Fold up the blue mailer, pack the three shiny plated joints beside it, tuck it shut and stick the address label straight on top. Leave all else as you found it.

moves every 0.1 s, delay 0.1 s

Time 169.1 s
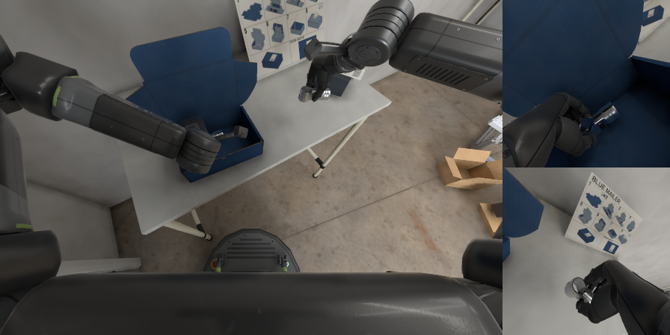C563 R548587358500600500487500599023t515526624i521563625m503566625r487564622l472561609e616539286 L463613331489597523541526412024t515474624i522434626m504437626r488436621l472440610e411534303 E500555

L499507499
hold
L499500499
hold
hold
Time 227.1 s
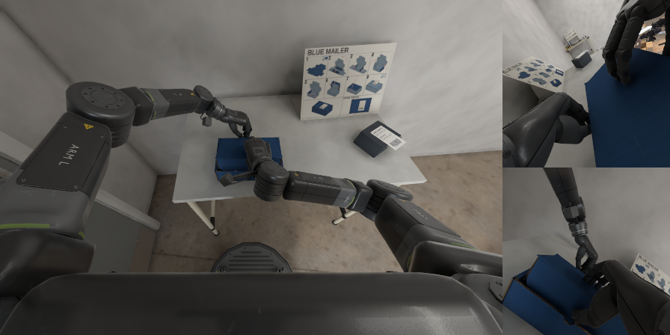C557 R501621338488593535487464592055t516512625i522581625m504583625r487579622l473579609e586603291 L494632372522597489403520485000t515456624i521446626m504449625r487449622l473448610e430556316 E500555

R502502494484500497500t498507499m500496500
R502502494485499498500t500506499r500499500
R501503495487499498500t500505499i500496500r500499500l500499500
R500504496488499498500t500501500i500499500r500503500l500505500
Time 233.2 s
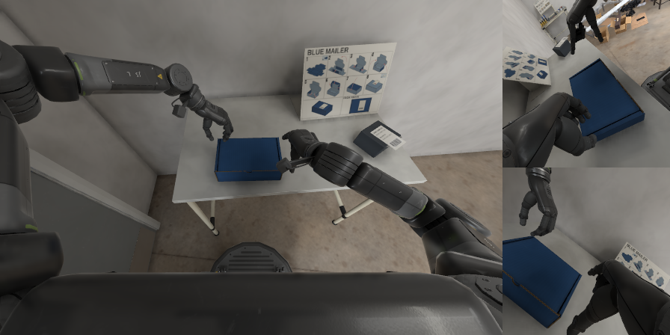C557 R532610335490596528484471594071t515488623i516604624m507544574r490540567l479539559e608604271 L472616357490599492401489490031t514476625i521431625m504431625r487430621l472429610e409533306 E500555

Re473533483
Re469532483
Re467530483
Re463528483
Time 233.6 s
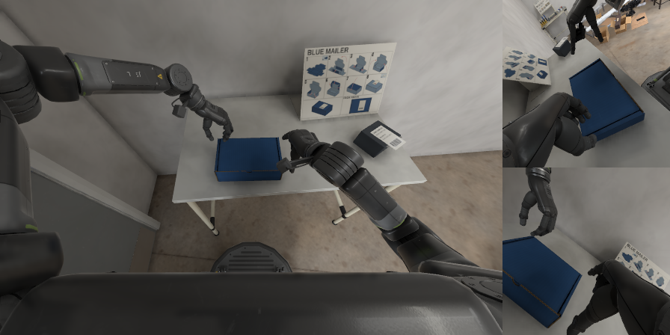C557 R532610335490596528484471594071t515488623i516604624m507544574r490540567l479539559e596617265 L472616357490599492401489490031t514476625i521431625m504431625r487430621l472429610e409533307 E500555

R510500500t500509502i500495501e478519482
R528501504t500515502i500489501e507505481
R543502507501500501500i500489500
R548502508t500508500i500493499
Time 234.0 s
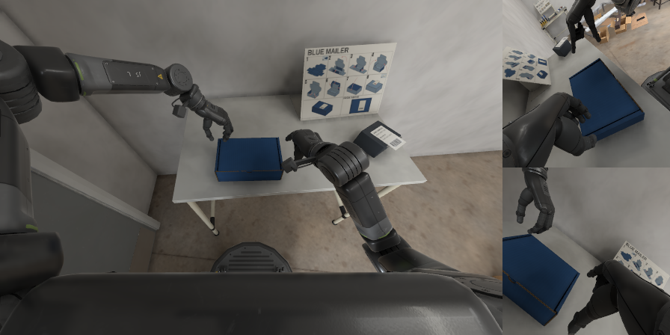C557 R542611337490595528484471594052t515501626i516592626m507544574r490540567l479539559e596620257 L472616357490599492401489490031t514476625i521431625m504431625r487430621l472429610e409533307 E500555

R547502507i500492499
R546501507t499503498i499488500
R547501507500500501500t499508499i499488500
R547502508t500512500i500488500
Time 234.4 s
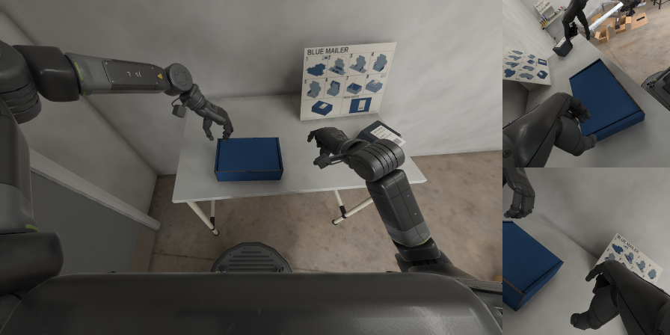C557 R559612340489595528484470594042t515506624i515581625m507544574r490540567l479539559e609613248 L472616357490599492401489490031t514476625i521431625m504431625r487430621l472429610e409533307 E500555

R546502508t500512500i500493500
R545502507501500500500t500510500i500495500
R545501507502500501500t500509500i500496500
R546502506502500501500t501501500i501494499m500500499r500500499
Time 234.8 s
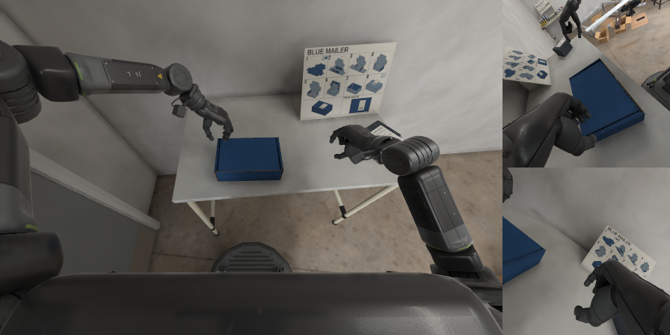C557 R578613343487595528484470594023t515520624i515572625m507544574r490540567l479539559e617606240 L471616357490599492401489490031t514476625i521431625m504431625r487430621l472429610e409533307 E500555

R546502505504500501500t500499500i500498500m499500500e509491483
R546503502507500501500t500499500e504496479
R545504499511500501500t500507499i500496499m500500499r500500499
R546504497515500501500t500502500i499500500m500500501r501500500
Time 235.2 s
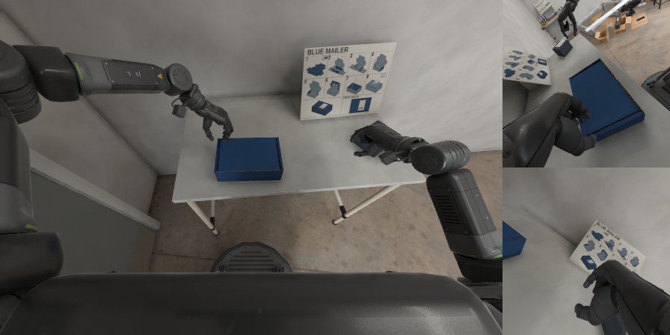C557 R597614345485592535485462591021t515521624i515569625m506543574r490540566l479539559e620603232 L471616357490599492401489490031t514476625i521431625m504431625r487430621l472429610e409533307 E500555

R546505495517500502500t500502500i500498500m500500501r501500500
R547505494519500502500i500502501m500500501r500500501e485513480
R547505494520500502500r499500500e476523491
R545506494520500502500
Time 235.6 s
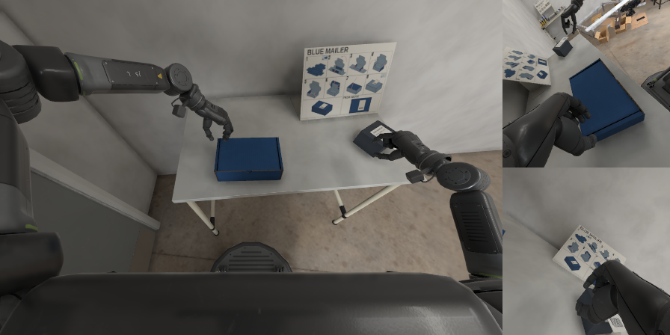C557 R619617344482578560487438577017t515524624i515569626m506543575r490540566l479539559e614608224 L471616357490599492401489490031t514476625i521431625m504431625r487430621l472429610e409533307 E500555

R546506495520500502500
R546506495520499502500
R544507496520499501500
R544510498519500501500
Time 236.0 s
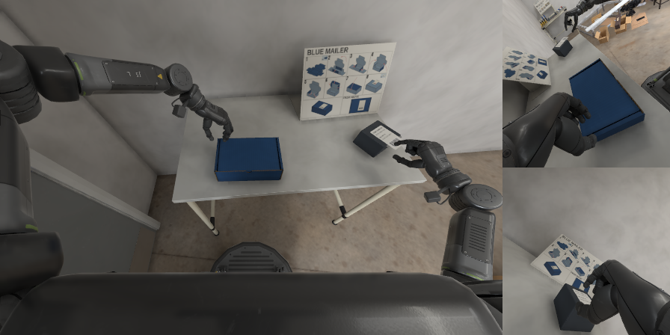C557 R636618343479560577489420559017t515524624i515569626m506543575r490540566l479539559e605617234 L471616357490599492401489490031t514476625i521431625m504431625r487430621l472429610e409533307 E500555

R537518504517500501500
R526526513512500501500
R513527515508500501500
R505515509
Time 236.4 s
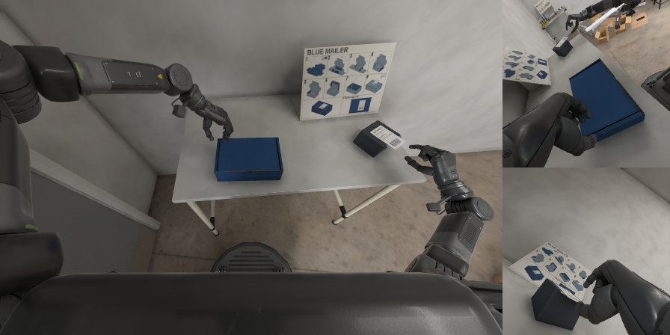C557 R650626347478542588490409541017t515524624i515569626m506543575r490540566l479539559e606614252 L471616357490599492401489490031t514476625i521431625m504431625r487430621l472429610e408533307 E500555

hold
hold
hold
hold
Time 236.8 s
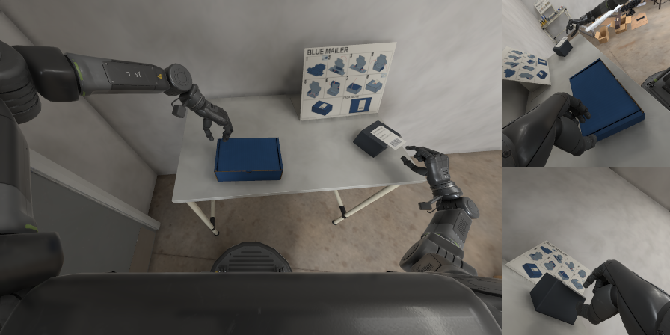C557 R651629348478540589491408539017t515524624i515569626m506543575r490540566l479539559e607613254 L471616357490599492401489490031t514476625i521431625m504431625r487430621l472429610e408533307 E500555

R497499507t500502500i500497499
R494499513i500496499
R493498517t500506499i500492498m500500498r500500498l500501499
R493499517499500499500t500500501i500501500m500501500r501500500l500501500
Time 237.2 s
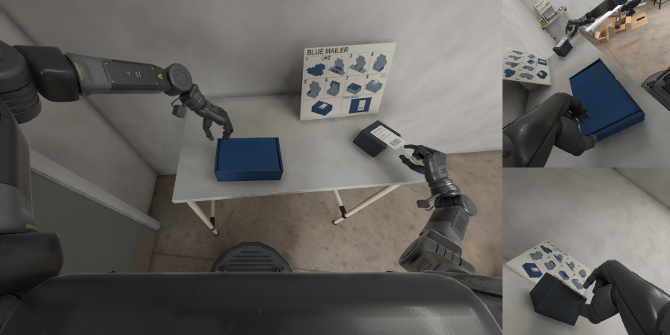C557 R649629351478540589491409539014t515526624i516566625m506543574r490540566l479539559e606613257 L471616357490599492401489490031t514476625i521431625m504431625r487430621l472429610e408533307 E500555

R494499517t500505499i500497499m500500499r500500499
R494498515t500499500i500503501m500500501r500500501l500500501
R496498509t500504499i500497500m500499500l500499500
Rt500498501i500502501m500500501l500499500
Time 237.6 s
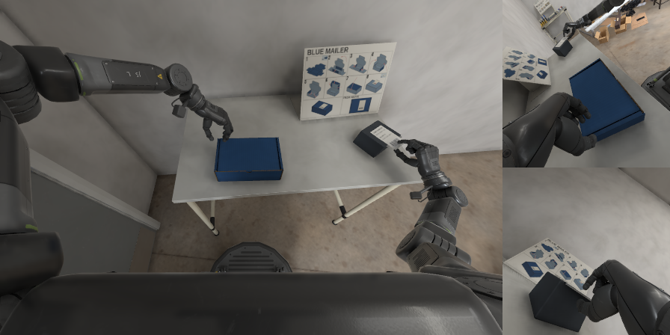C557 R647629358478541588490409540011t515529624i516565625m506543574r490540566l479539559e606611262 L471616357490599492401489490031t514476625i521431625m504431625r487430621l472429610e409533306 E500555

hold
Ri499502500
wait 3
R498498499
hold
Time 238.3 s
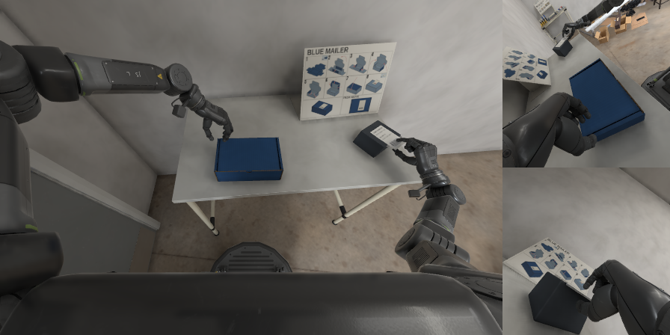C557 R647629359478541588490409540013t515527625i515566625m506543574r490540566l478539559e606611261 L471616357490599492401489490031t514476625i521431625m504431625r487430621l472429610e409533306 E500555

hold
hold
Rt500507500i500496501
hold
Rt500506500i501495500
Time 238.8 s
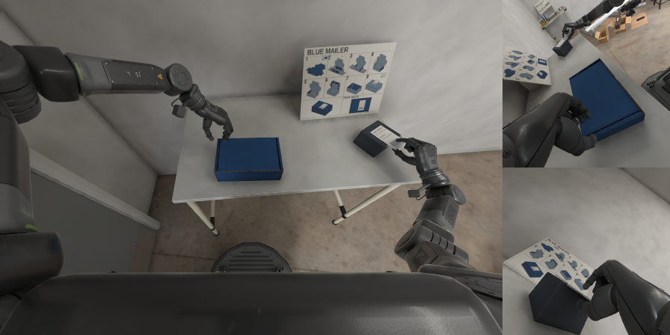C557 R647629358478541588490409540006t515532625i515563626m506543574r490540566l478539559e605611261 L471616357490599492401489490031t514476625i521431625m504431625r487430621l472429610e409533306 E500555

Rt500506500i501493500
Rt500505500i501493500
Rt500506500i501493500
Rt500506499i501493499
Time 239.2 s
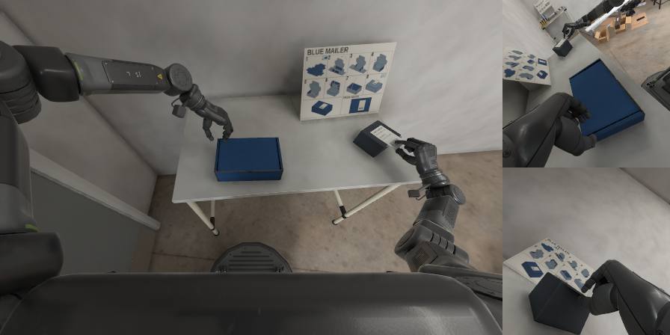C557 R647629358478541588490409540000t515539625i516555626m506543574r490540566l478539559e605611261 L471616357490599492401489490031t514476625i521431625m504431625r487430621l472429610e409533306 E500555

Rt500503499
Rt500507497i501491497m500500498r500500499l501501499
Rt501512495i502486494m500500497r500500497l501500497
Rt501514495i503484494m500500497l501500497
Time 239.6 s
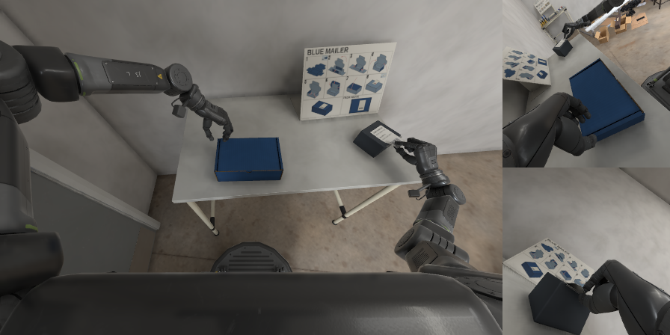C557 R647629359478541589490409540000t515541624i516554626m506544573r490540565l479539558e606611261 L471616357490599492401489490031t514476625i521431625m504431625r487430621l472429610e409533306 E500555

Ri503485494m500500497r500500497l501500497
Rm500500497r500500497
R499496499t501511496m500500497r500500497l500500498
R499490498m500500497r500500497l500500498
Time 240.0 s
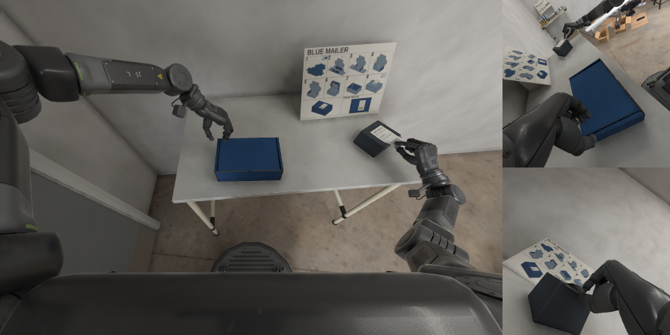C557 R647628359478541589490409540000t516542624i518553626m506544569r490540561l479539555e605611261 L471616357490599492401489490031t514476625i521431625m504431625r487430621l472429610e409533307 E500555

R499485497m500500497r500500497l500500498
R500483496
R499475495m500500497r500501498l500501498
R497464493e502505482
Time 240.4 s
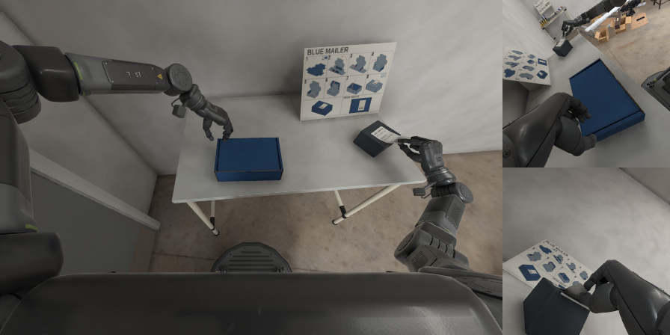C557 R647622358478542588490409540000t515542624i518552626m506544565r490540558l479540552e605613258 L471616357490599492401489490031t514476625i521431625m504431625r487430621l472429610e408533306 E500555

R497460486e504505475
R501463475t502511496m500501498r499501499l500501499
R506473465
R511485459
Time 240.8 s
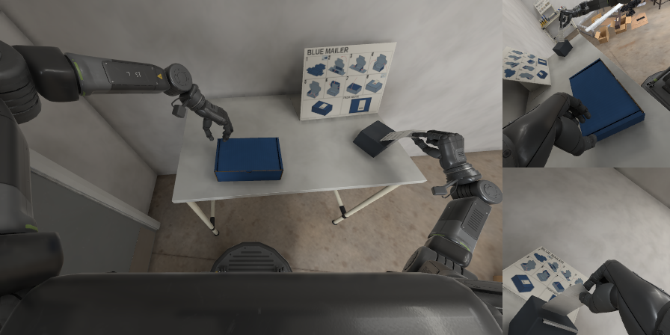C557 R648608349479542588490409540000t516543624i518552626m506545563r490541557l478541551e607615246 L471616357490599492401489490031t514476625i521431625m504431625r487430621l472429610e409533307 E500555

R504493459501501500500r500502499l500501500
R490496461501503500500
R472497472501504499500e476517464
R460497487501504499500
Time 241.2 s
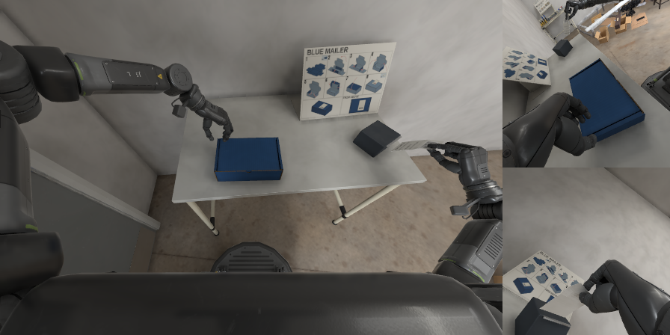C557 R645606334482541589491409540000t516543624i518552626m506545562r490543556l478542551e601620233 L471616357490599492401489490031t514476625i521431625m504431625r487430621l472429610e408533307 E500555

R453497499501505499500
R451498504501505499500
R452499504501505499500
R453499504501505499500
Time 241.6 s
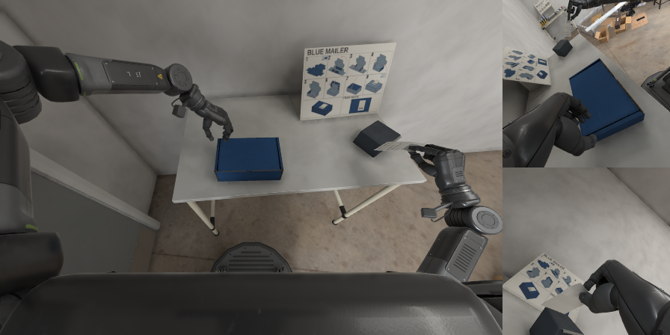C557 R624606335490541591493409540000t516543624i518552626m506545562r490543556l478542551e587626225 L471616357490599492401489490031t514476625i521431625m504431625r487430621l472429610e409533307 E500555

R452498504501505499500e468509486
R452498504501504499500e476504482
R452498504502504499500e488498475
R452498504502505498500e494496474
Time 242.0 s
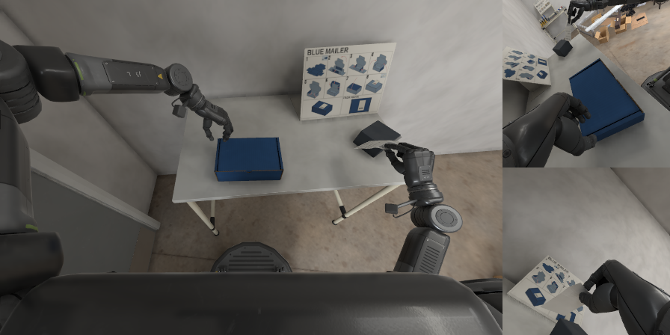C557 R607605337496539592494408539000t516543624i518552626m506545562r490543556l478542551e578628218 L472616357490599492401489490031t514476625i521431625m504431625r487430621l472429610e409533307 E500555

R453499503501505499500t503511496e499495478
R452499504501505499500e497496484
R453498504501505499500e503496489
R452497505501505499500e524490493
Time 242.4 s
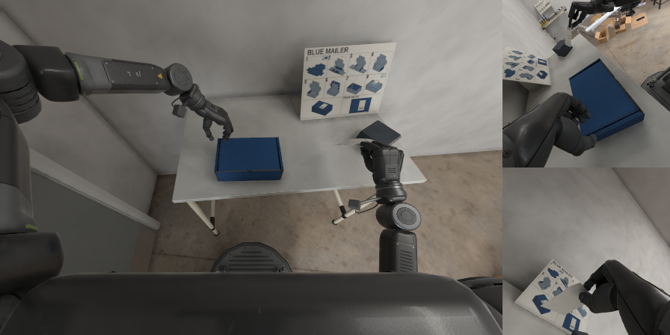C557 R585605338505538592496408538000t516542624i518552626m506545562r490543556l478542551e577626210 L472616357490599492401489490031t514476625i521431625m504431625r487430621l472429610e409533307 E500555

R453498504501505499500e534489500
R454498503501504499500e517497508
R454500504500505499500e490508513
R453499505500505499500e473513514
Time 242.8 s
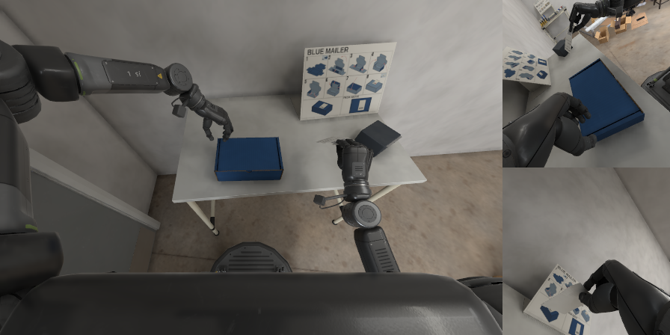C557 R566605340513537592497407538000t516542624i518552626m506545562r490543556l478542551e583625212 L471616357490599492401489490031t514476625i521431625m504431625r487430621l472429610e409533307 E500555

R452498505501505499500e466513514
R452498504501505499500e476511518
R452498504501505499500e488508525
R453499504500505499500e495507530
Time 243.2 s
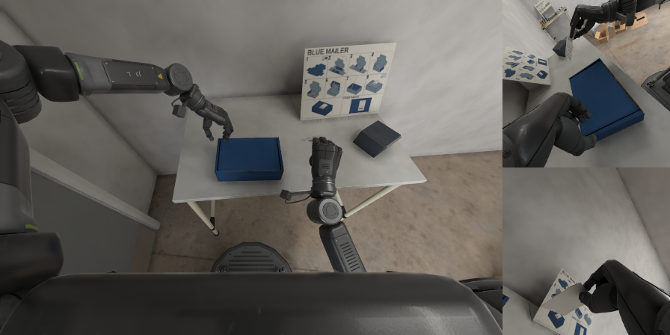C557 R549604342519536591498407537000t516542624i518552626m506545562r490543556l478542551e574629220 L472616357490599492401489490031t514476625i521431625m504431625r487430621l472429610e409533307 E500555

R453499504501505499500e494506535
R453500504501505499500t504511496e491505538
R454500503500504499500e489504539
R454502502500503499500e488502540
